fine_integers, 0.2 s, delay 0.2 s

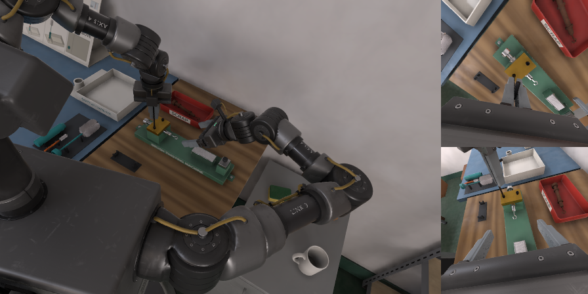R 506 -149 127, 21 74 -64, 96 -28 0, 93. L 530 -1 141, 1 0 -100, 28 -96 0, 5. Base. Camera -79 -260 790, 64 2 -76, 21 -96 16
50602,-14930,12682,-19679,-14808,-9145,9287,52968,-68,14129,-31070,-4437,-112,457,0,0,0

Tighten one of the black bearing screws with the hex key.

50601,-14901,12665,-19682,-14809,-9142,9287,52734,235,14719,-28367,-13366,-95,17,2,0,-3
